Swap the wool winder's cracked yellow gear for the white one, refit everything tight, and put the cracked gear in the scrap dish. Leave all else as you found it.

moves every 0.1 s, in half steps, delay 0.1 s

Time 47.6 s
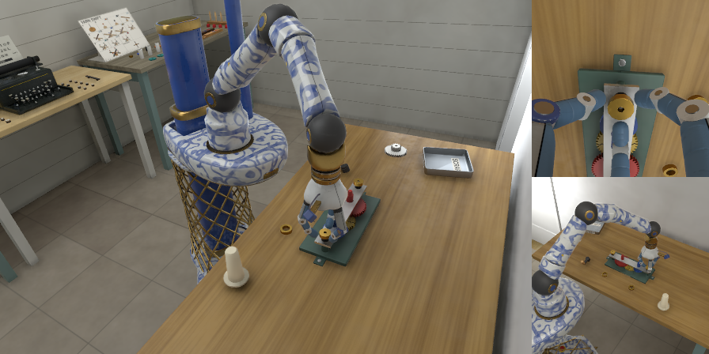C534 R524645409501600500463500593032t500476647i520512647m479512647e508551482

R503500501500536500500t500503499i498499499m503499499e560542525
Rt500507497i492495496m508495496
Rt500512495i485492492m514491493
R499500498t500508497i489494495m510494496
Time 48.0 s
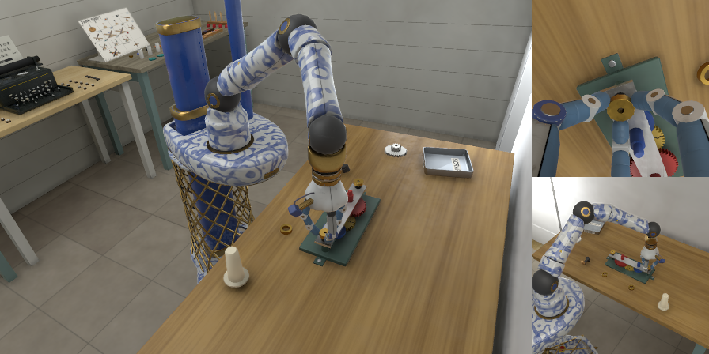C534 R524646410501600500486500599024t500480646i518510646m483510646e516556485

R499500498498496501500t500510496i487492494m512493494
R499498498500476500500
R500498500500450500500t500509496
R500500500500418500500
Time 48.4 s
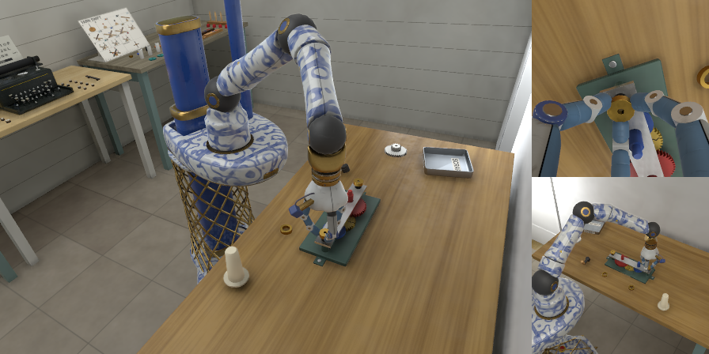C534 R524646409501600500478500598022t500482646i516510646m484510646e515556485

R500500500500394500500t500510496i487490493m513493494
R499500498500386500500t500511495i486489492m514492493
R500498500500384500500t500512495i486488491m516492492
R500500500500382500500t500511495i487488492m515492492
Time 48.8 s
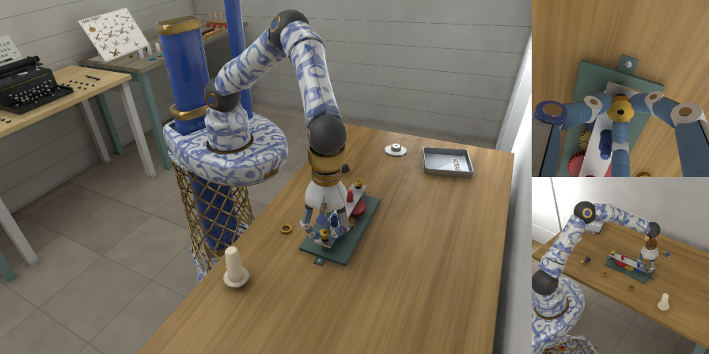C534 R524646409500600500420500560021t500482646i515511646m484509646e511552483

R500500500500382500500
R499500498502382499500t500510495i488489492m514493493
R502500499502382499500i488489493
R502500499499384498500
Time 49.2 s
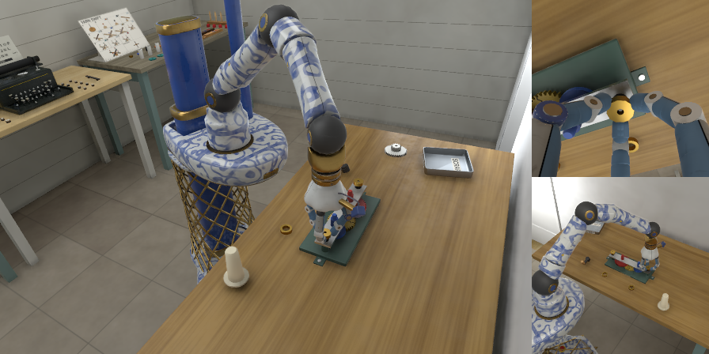C534 R524646409500600500403500477021t500482646i515510646m484509646e505549480

R500500500499384498500t500511495i487489492m515492492
R500500500500384500500t500512494i486488491m516492491e480494490
R502500499502382499500t500513494m517491491
R502500499502382499500i485487491
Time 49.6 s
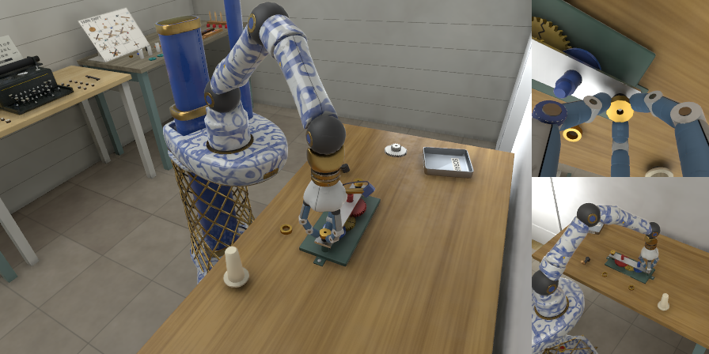C534 R524646409500600499455500411021t500481646i515510646m484509645e499546478

R500500500500382500500t500514494m518491491
R501500502500384500500i485487490
R503500501500382500500
R500500500500384500500t500513494i486488491m516492491
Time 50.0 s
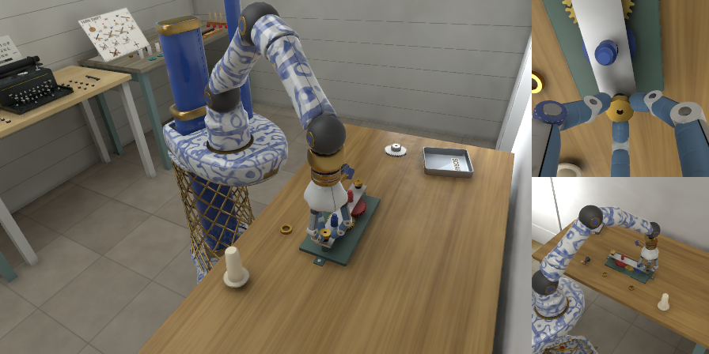C534 R524646409500600500540499408021t500481646i516510646m484509646e493545475

R501500502500384500500t500512494i487489492m514493492
R501500502502382499500t500511495i488489493m513493493
R500500500502382499500i489490493
R500500500500382500500i489489493
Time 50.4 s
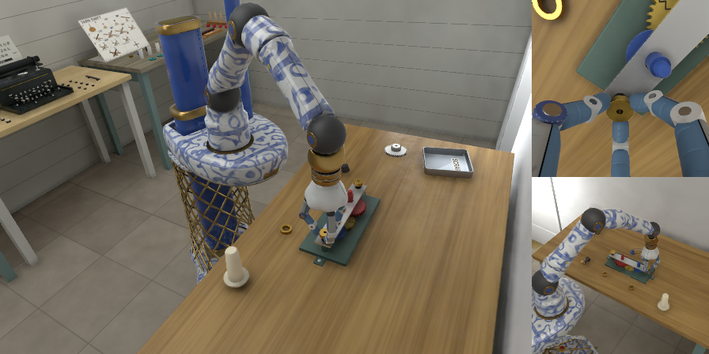C534 R524645409501600500596499472021t500481646i516509646m484509646e488545472

R500500500500384500500i488489493
R500500500500384500500
R500500500500382500500
R500500500500384500500
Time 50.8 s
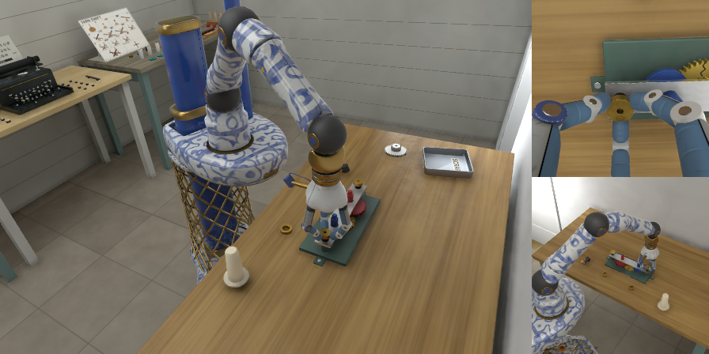C534 R524645409500600500583500555021t500481646i516509646m485509645e482546468

R500500500500384500500
R500500500499382498500
R499500498499382498500
R499500498500382500500
